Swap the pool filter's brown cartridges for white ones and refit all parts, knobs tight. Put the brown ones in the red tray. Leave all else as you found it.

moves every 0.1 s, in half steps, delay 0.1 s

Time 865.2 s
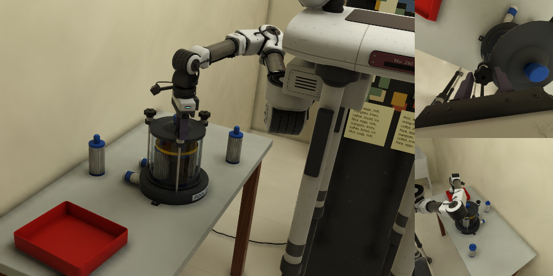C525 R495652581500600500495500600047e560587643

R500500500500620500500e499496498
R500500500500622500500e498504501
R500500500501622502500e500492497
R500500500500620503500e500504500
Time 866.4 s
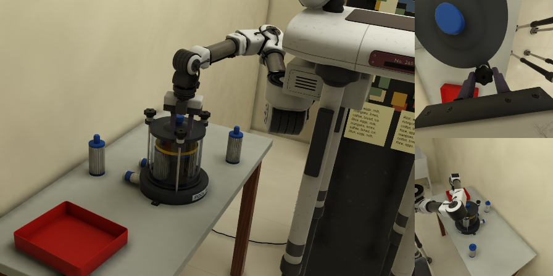C525 R495652581500600500599500487037e560587643

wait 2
R500500500500472500500
R500500500500426500500
R500500500502392499500
R500500500502382499500e486554515
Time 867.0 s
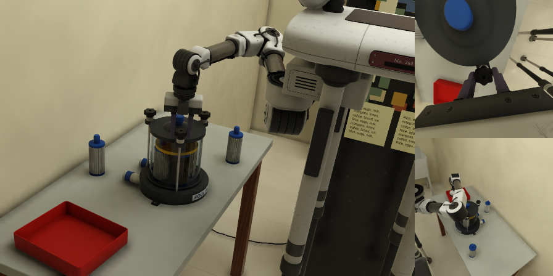C525 R495652581500600500598500521037e559592644

R500500500502380499500
R500500500502378499500
R500500500502378499500
R500500500502378499500
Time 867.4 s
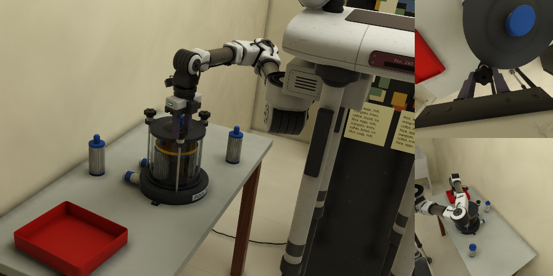C525 R495652581499600499547501589037e557603646

R500500500503378498500e488514501
R500500500503380498500e489504498
R500500500503380498500e494494499
R500500500504378499500e496490498
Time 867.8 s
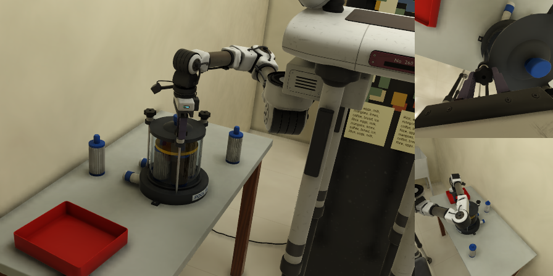C525 R495652581500600499462501593037e555607647

R500500500503378500500e496498498
R500500500503378500500e498490497
R500500500503378500500
R500500500503378500500e500494500
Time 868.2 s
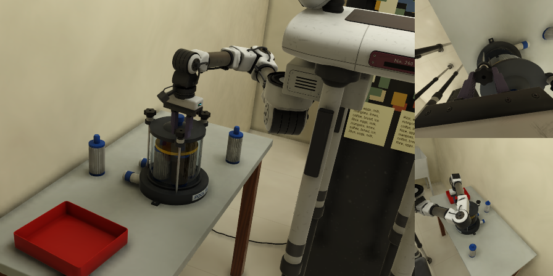C525 R495652581500600499405501530037e555606647

R500500500503378500500e500496500
R500500500503380500500e500494500
R500500500501380502500e502496499
R500500500501378502500e500506500
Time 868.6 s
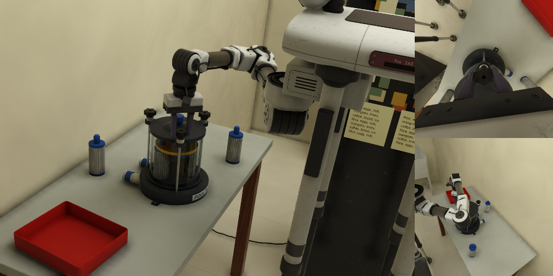C525 R495651581500600500416500446037e555606647

R500500500500378500500e502496499
R500498500500378500500e500504500
R500496500502378499500e502486499
R500496500502378499500e497498500
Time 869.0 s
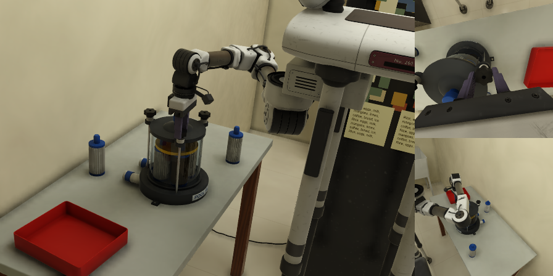C525 R495651581500600500488500401037e555605647

R500496500502406499500
R500498500500452500500
hold
R500500500
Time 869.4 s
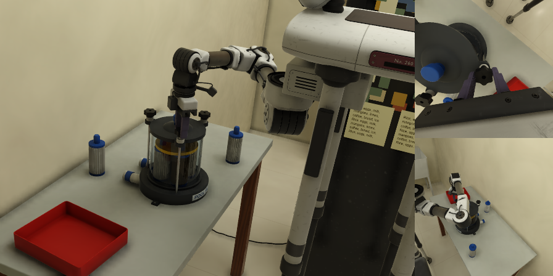C525 R495651581500600500541500409037e554607647

hold
R500492500
R500478500
R503468505500510500500
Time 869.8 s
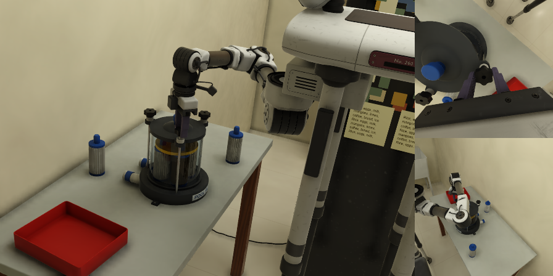C525 R495649581500600500541500409037e554606646

R511466512500528500500
R521474522500554500500e546466499
R532488534500582500500e570466499
R540496543500600500500e592468498
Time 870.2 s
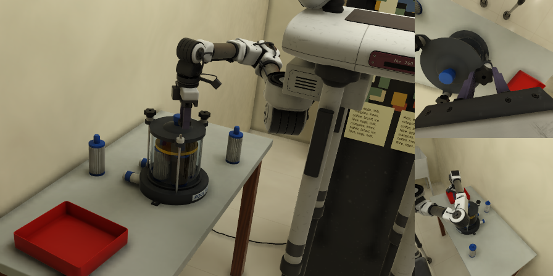C525 R499643585500600500505500400037e563600646

R544500547498610501500e601468490
R545500549500614500500
R545500549500614500500
R545500549500614500500
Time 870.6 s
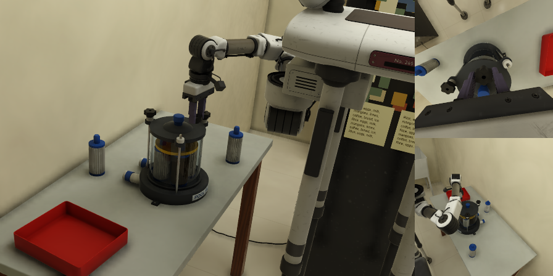C525 R508643595500600500431500428037e584593643

R548500550500614500500
R545500549500614500500e590464458
R545500549501614502500e586460448
R545500549501616502500e577490460
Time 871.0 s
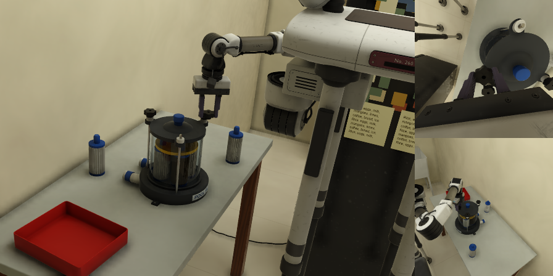C525 R518643606500600500400500502037e603586634

R545500549501616502500e568502464
R543500550500614500500e563494460
R545502549500614500500e556506465
R547516548500614500500e555508463
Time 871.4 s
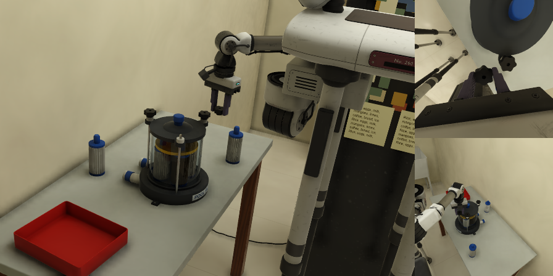C525 R527644616500600500435500576037e616587627

R545540549501614502500e550498460
R543566550501612502500
R543586546501608502500
R538598539500592500500
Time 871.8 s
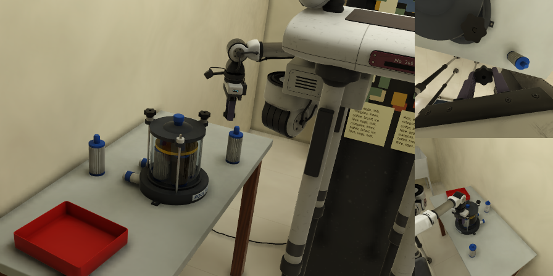C525 R536656626500600500510500599037e626587619

R528602529500568500500
R516604518500542500500
R506602508503520500500
R502602503
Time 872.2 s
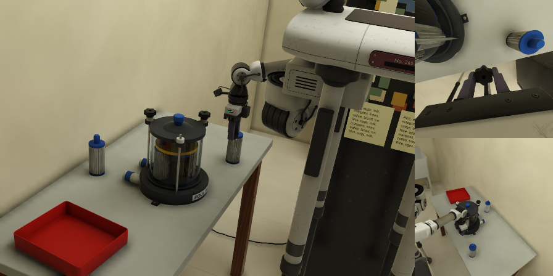C525 R540678631500600500544500590037e626594621

R500602500
R500602500
R500600500
R500590500
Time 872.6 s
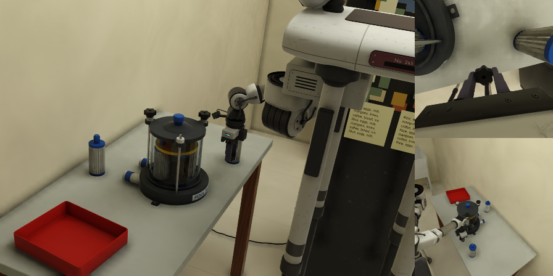C525 R540700630500600500544500590037e623606627

R501574502e494556512
R501550502
R500530500
R500514500
